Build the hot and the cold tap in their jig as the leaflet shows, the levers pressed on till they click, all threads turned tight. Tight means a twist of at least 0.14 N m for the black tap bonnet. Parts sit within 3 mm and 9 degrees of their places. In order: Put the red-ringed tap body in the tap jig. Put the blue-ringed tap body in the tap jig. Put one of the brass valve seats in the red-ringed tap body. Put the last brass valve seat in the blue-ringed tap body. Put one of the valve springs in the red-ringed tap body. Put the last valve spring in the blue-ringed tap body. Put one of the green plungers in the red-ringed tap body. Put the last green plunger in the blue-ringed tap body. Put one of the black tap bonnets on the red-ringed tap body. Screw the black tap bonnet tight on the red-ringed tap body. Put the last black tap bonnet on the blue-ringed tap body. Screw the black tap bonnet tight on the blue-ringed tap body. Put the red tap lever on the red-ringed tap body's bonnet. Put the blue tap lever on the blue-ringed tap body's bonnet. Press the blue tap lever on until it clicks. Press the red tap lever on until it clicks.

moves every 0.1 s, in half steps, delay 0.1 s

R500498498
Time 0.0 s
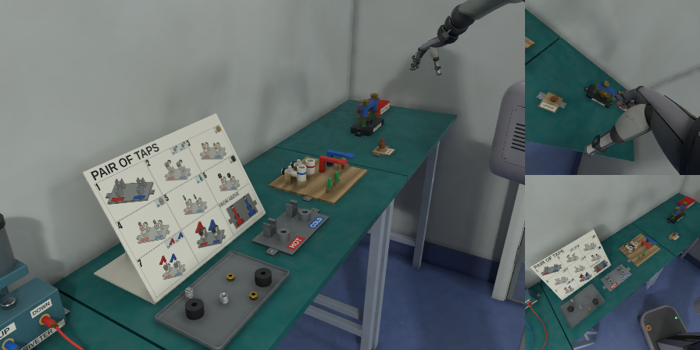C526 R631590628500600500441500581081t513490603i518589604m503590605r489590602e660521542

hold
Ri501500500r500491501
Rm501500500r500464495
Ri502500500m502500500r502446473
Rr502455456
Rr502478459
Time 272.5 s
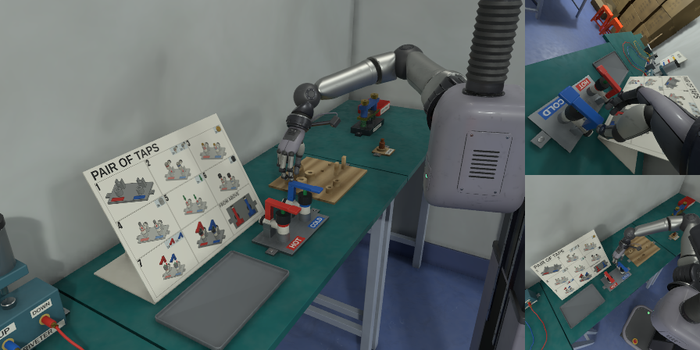C526 R515629517500600500447500415028t512519605i520559605m505559605r492534555e594569560

hold
Rt501500500i500501500
Rt513506500i501509501m500504501r500499501
Rt534521493i502528497m500520503r500499513
Rt543538481i502545489m500548496r497521540
Rt532550467i502549478m499560483r494564540
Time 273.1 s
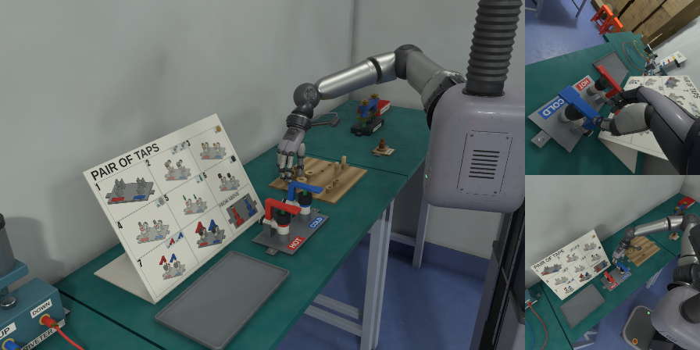C526 R515629517500600500447500415032t534529603i521576605m505571608r492532562e594569560

Rt504552461i500531482m498548479r493583517
Rt490536473i500515488r496567492
Rt492516487i500507493m499504496r499532484
Rt496502500i497496505m500491507r500509493
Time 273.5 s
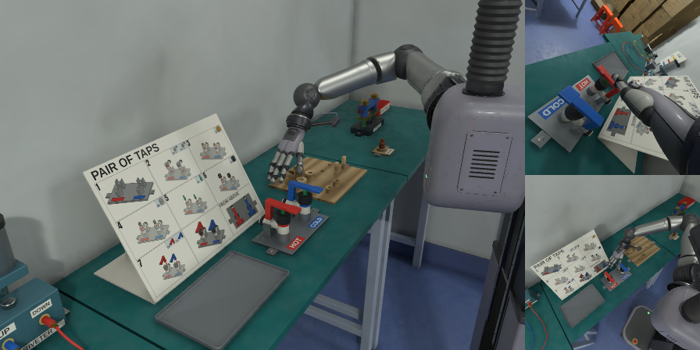C526 R515629517500600500447500415025t552584564i522616586m504627589r485613590e594569560

Rt497488509i492470520m499463517r501486508
Rt490476511i492440524m500427502r503441511
Rt479465507i496433514m501423471r506420483
Rt473462496i499454503m502448458r506435462
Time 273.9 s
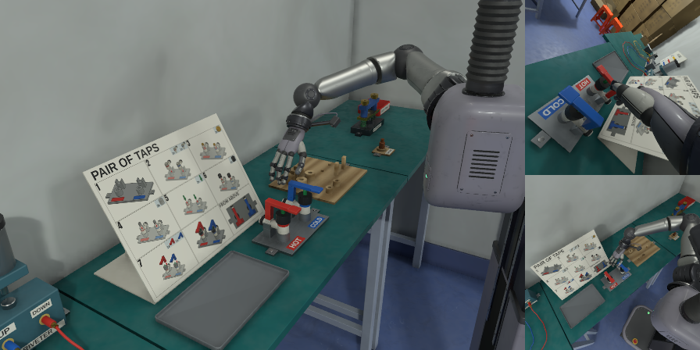C526 R515629517500600500447500415000t543571574i514579607m503571604r487581601e594569560

Rt479472493r504471459
Rt489485495i500492498m501497487
Rt495495498i500497499
R500500498498502502500t498499499i500497499r500500497
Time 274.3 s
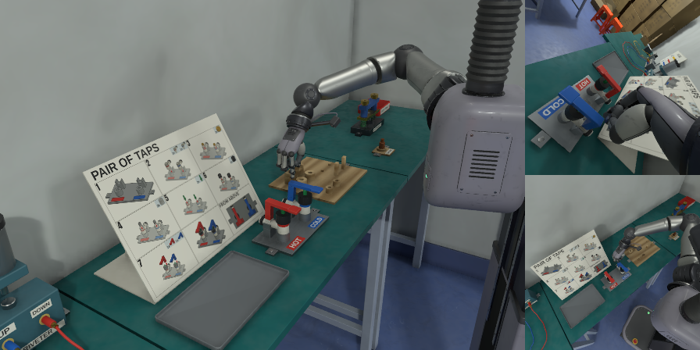C526 R515629517500600500447500415000t520539568i514543605m505537564r492534558e594569560

R500500500492504505500t499498499i500498499m500500499
R500504504484508507500t499499499
R502506506477514510500t499499500i500501500
R503508508471518512500t499500500i500501501
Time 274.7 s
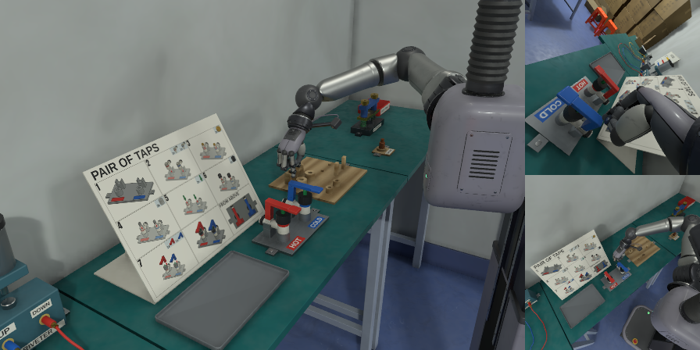C526 R515629518497600494444493417000t519537567i515538604m505537562r492534556e596570561

R505508508469518512500
R503508508469518512500t499500500
R503508508475516512500
R500506506480512507500
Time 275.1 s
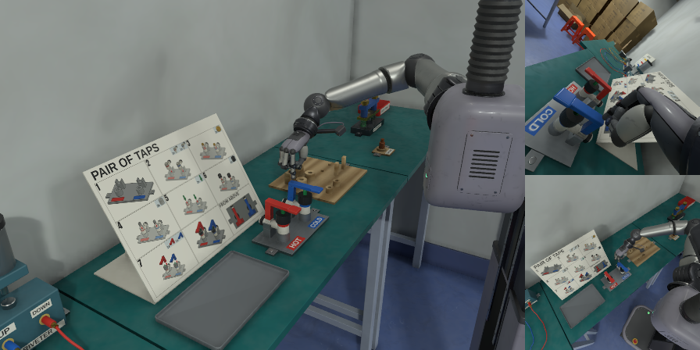C526 R515631519488596476436474427000t518537567i515540604m505537562r492534556e603575561

R500504502488506505500
hold
hold
hold
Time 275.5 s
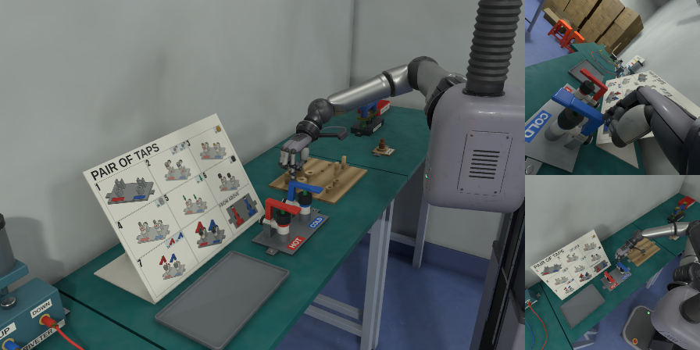C526 R515632519484594469435467432000t518537567i515540604m505537562r492534556e605577561

hold
R502502498
R502506498
R502510498
R500510498
R502512498
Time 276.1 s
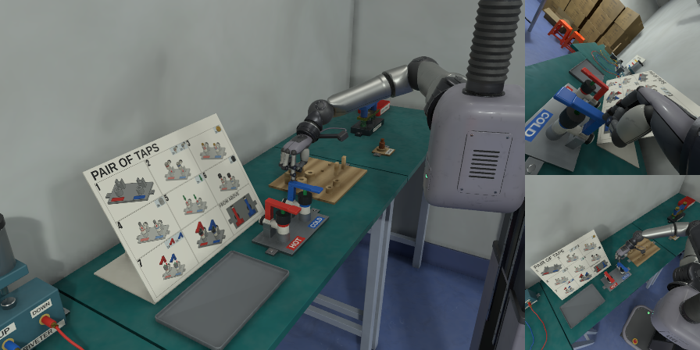C526 R515632519484594469435467432000t518537567i515540604m505537562r492534556e605577561

R502514498i499500500
R502518498
R502522498i500499500
R502526498i500498499
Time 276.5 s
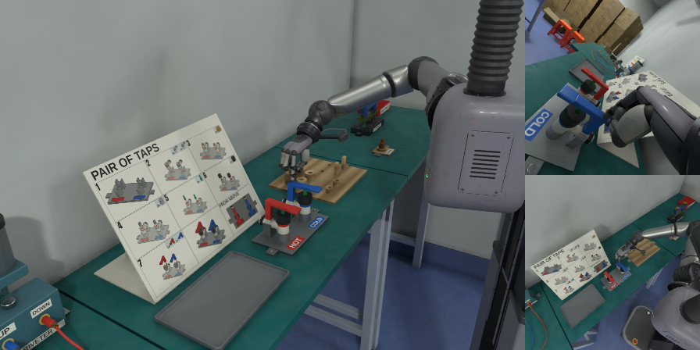C526 R516633519483594469435466432000t518537567i514542605m505537562r492534556e605577561

R502528498i501496499
R502530498i500497499
R502534498
R502538498
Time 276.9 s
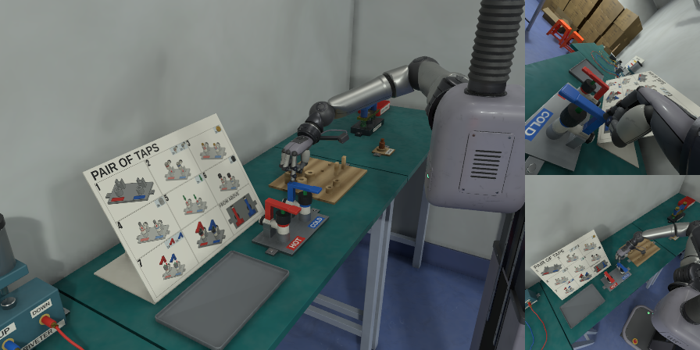C526 R516633519482593469435465432000t518537567i514542605m505537562r492534556e605577561

R502540496i500497499
R502544496i501496499
R494502500500500498500
hold
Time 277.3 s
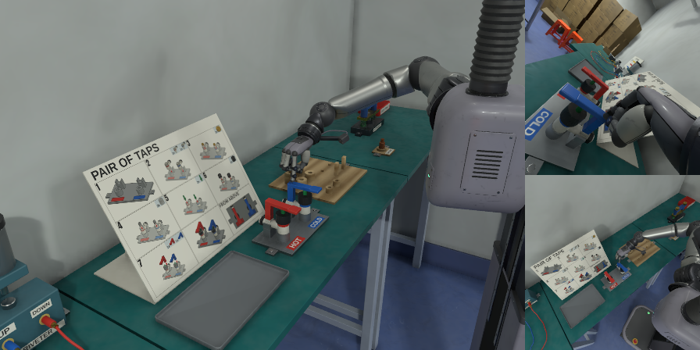C526 R516633520481593469435464433000t518537567i514543605m505537562r492534556e605577561

Ri501495498
R498504498i500496498
Ri500497499
hold
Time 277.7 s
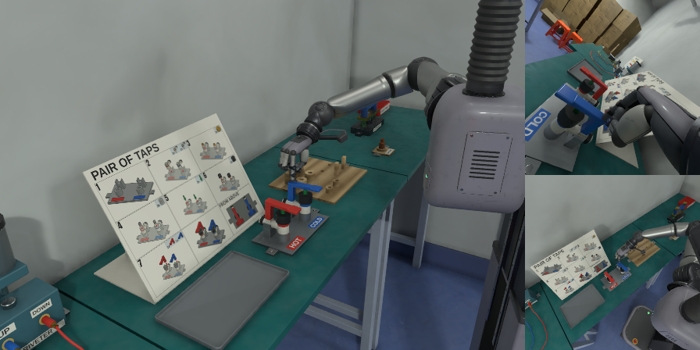C526 R515633520482593468435465433000t518537567i515539604m505537562r492534556e605577561

R500502498
R498488496
R495474490
R488472479i499500500
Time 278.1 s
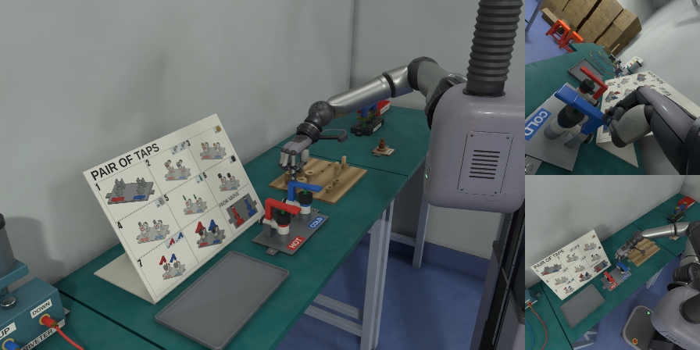C526 R515633520482593469435465433000t518537568i515537604m505537562r492534556e605577561

R480480465i500501500
R468490446i500502501
R459496433502500498500
R452498423i499503501
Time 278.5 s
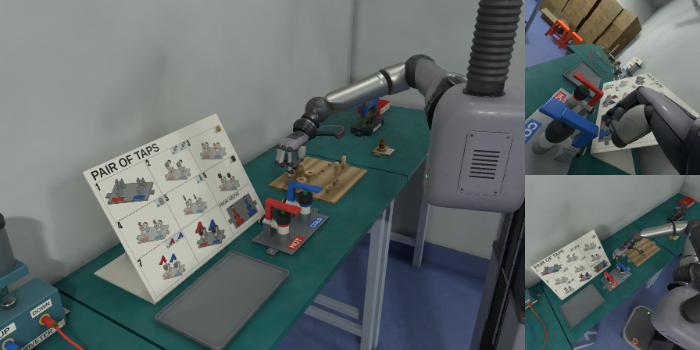C526 R512629515482593469435465433000t518536568i515537604m505537562r492534556e602575561

R452500421502500498500
R459500431
R468504444
R479512463500500500500
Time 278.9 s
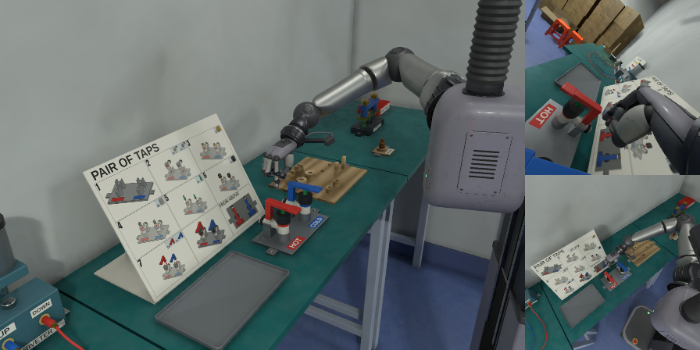C526 R503629501484594470434467432000t518537568i515539604m505537562r492534556e587570560

R488520477
R495516488
hold
hold
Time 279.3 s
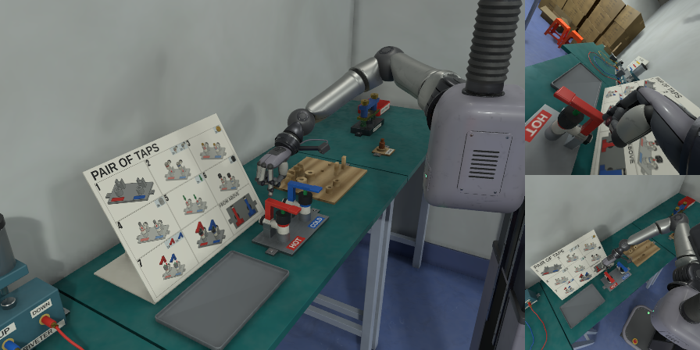C526 R500632496484594470434467432000t518537568i515539604m505537562r492534556e581569558

hold
R502500498
R502504498
R502508500
R500510500
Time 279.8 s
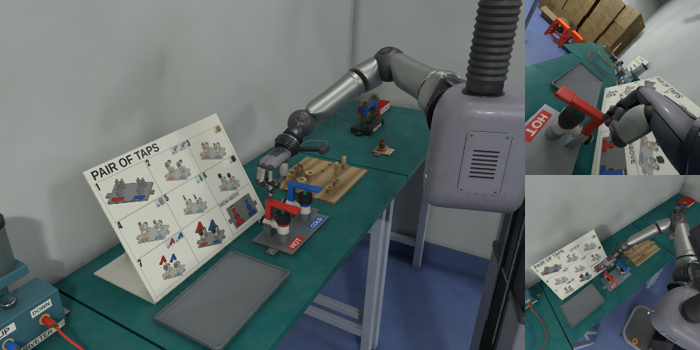C526 R501632496484594470434467432000t518537568i515539604m505537562r492534556e581569558

R500510498
R502512498
R504516496
R504520496
